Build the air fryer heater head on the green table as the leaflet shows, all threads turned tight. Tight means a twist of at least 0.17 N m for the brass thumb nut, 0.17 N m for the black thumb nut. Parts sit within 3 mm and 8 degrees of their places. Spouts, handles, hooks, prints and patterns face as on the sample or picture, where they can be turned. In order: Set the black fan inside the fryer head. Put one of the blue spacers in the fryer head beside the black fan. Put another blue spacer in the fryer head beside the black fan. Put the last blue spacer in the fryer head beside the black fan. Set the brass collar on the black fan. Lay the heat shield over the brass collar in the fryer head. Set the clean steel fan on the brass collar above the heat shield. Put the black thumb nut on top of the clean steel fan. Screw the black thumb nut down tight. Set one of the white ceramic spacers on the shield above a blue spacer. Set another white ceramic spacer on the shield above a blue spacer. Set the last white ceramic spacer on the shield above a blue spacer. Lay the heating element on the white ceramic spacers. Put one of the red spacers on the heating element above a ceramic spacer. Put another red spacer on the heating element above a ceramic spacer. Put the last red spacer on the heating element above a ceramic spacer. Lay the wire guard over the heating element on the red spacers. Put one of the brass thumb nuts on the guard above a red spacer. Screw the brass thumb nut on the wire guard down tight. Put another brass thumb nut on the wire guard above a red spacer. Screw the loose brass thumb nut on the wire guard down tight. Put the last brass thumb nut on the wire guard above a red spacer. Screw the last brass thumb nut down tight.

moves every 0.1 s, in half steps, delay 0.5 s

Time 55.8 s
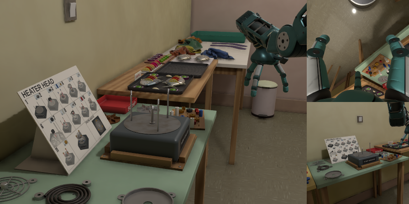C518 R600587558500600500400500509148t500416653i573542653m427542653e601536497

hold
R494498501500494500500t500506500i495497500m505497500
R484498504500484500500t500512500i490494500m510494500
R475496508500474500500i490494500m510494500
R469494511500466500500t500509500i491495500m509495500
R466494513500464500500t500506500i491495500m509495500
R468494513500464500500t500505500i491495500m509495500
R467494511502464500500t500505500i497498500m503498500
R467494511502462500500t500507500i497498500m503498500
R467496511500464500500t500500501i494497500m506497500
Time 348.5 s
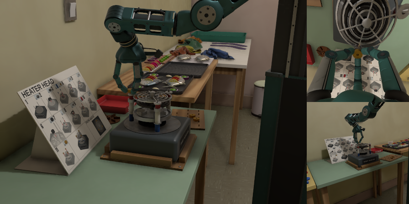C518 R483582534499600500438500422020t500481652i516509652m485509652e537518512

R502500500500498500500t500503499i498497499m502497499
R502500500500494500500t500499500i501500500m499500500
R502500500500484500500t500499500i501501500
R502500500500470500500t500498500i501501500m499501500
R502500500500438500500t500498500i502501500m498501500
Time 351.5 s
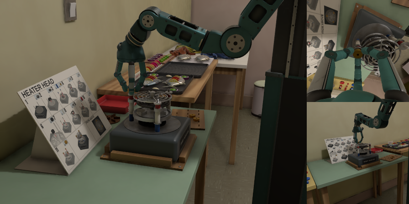C518 R483582534500600500590500457023t500479653i517510654m483510654e562539513

R500500500502610500500
R500500500500610500500
R500500500500610500500
R500498500500610500500
R500498500500602500500
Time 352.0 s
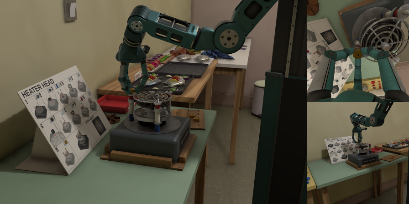C518 R483582533500600499538499407021t500480652i515509652m484509653e555535510

R502498500500566498500
hold
R502498500500504500500t500507497i490494495m510493495
Rt500506498i492495496m508494496
hold
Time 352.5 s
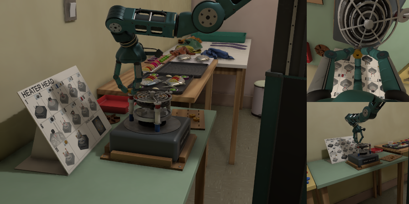C518 R483582533500600500442500418020t500481652i515509652m484509652e538519512

Rt500504498i494496497m507496497
R500500500500496500500t500502499i498499499m503498499
R500500500500494500500t500499500i501500500m499500500
R502500500500484500500t500499500
R502500500500470500500t500498500i501501500m498501500
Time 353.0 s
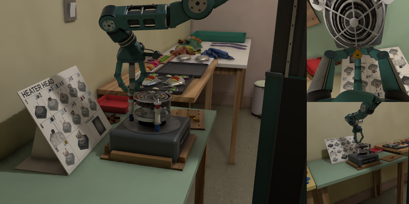C518 R483582533500600500421500439021t500480652i515509652m484509652e533512514

R500500500500440500500t500498500i502501500m498501500
R500500498500410500500t500497500i503502500m497502500
R502500498500396500500t500498500
R502500500500394500500i503502500
R502500500500392500500t500499500
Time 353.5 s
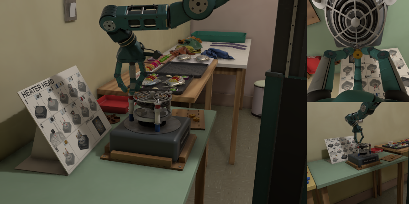C518 R483582534500600500425500434024t500479652i517510653m482510653e534513513

R502500502500392500500
R502500502500392500500
R502500502500394502500
R502500500500394502500
R500500500500402500500
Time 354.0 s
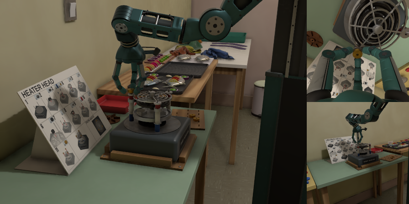C518 R483582533501600500491500400031t500476652i520512653m479512653e547528510

R498500502500436500500
hold
hold
hold
R502500500500500500500
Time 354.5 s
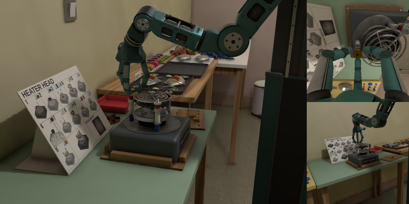C518 R483582533500600500578500437032t500475652i521512653m479512653e560538511

hold
R502500500500502500500t500504501i495497500m505497500
R500500500500504500500
R500500500500504500500t500505500i495497500m505497500
R500498500500506500500t500506499i495497499m506497499
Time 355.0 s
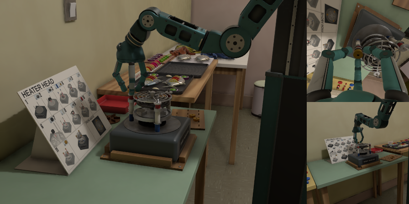C518 R483582534500600500592500461032t500475652i522512653m479512653e562539513

R500498500500508500500t500506499i499499499m501499499
R500500500500508500500t500503499i496498498m505497498
R500500500500530500500t500506497i491495496m509495495
R502500498500570500500t500510495i486492493m514492493
R500500498500600500500m514492492
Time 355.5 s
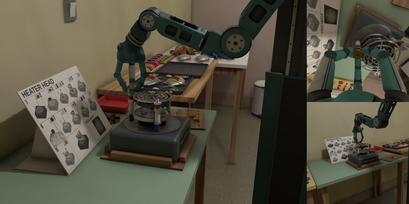C518 R483582534500600500591500459024t500479653i518510653m483510653e562539513

R500498498500610500500
R500498500500610500500m513493493
R500498500502610500500
R500498500502610500500
R500498500500610500500
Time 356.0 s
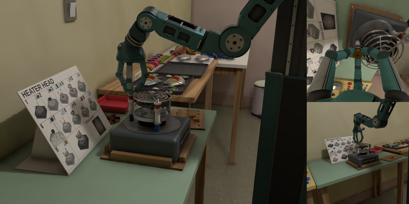C518 R483582534500600500577500436020t500481653i516509652m484509653e560538511

R500498500500610500500
R500498502500610500500
R502498502500586498500
R502498502500544498500
hold
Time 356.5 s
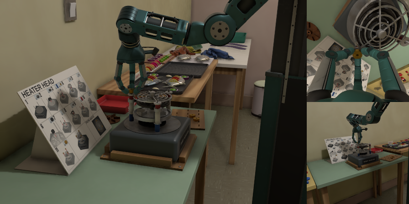C518 R483583533500600500488500401020t500481653i516509652m484509652e547528509

hold
hold
R502498502500496502500t500505498i494497497m507496497
R502498502500492502500t500499500i499500500m501500500
R502498500500484500500i501500500m499500500
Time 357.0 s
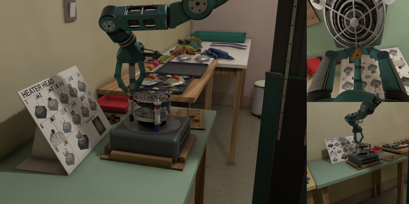C518 R483583533501600500421501438020t500481653i516509652m484509652e533512514

R502500500500470500500t500498500i501501500m499501500
R500500500500438500500t500498499i501501499m499501499
R500500500500410500500t500497499i502501499m498501499
R502500500500396500500t500496500i504502500m496502500
R502500500500394500500m496502500
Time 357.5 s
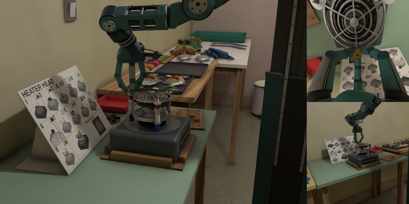C518 R483582533500600500422500437021t500481653i517510653m484509653e534513514

R502500500500392500500
R502500500500392500500
R502502500500392500500
R502502502500394500500
R502500502500394500500
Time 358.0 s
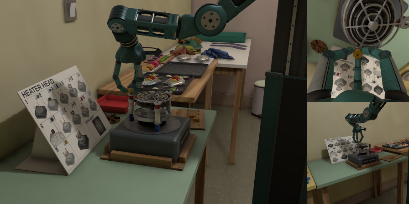C518 R483582534500600500472500404028t500477652i519511652m481511652e543525510

R500498502500400502500
R498500500500436502500
R500500500
hold
hold
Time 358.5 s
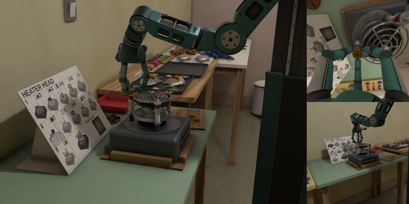C518 R483582533501600500556499417033t500475653i521512653m478513652e558537511

hold
hold
R502500502
hold
hold
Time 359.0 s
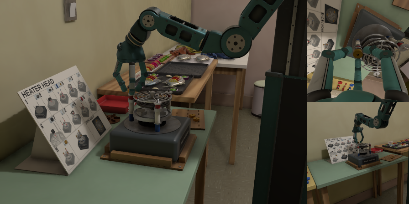C518 R483582533500600501592500461033t500475653i521512653m478513652e562539513

hold
Rt500505500i495497500m504498500
R500500500500504500500
R500500500500506500500t500505500m504498500
R500500500500506500500i495497500m504497500
R502500500500508500500t500500499i495497500m504497500
R502500500500516500500i498499500m501500500
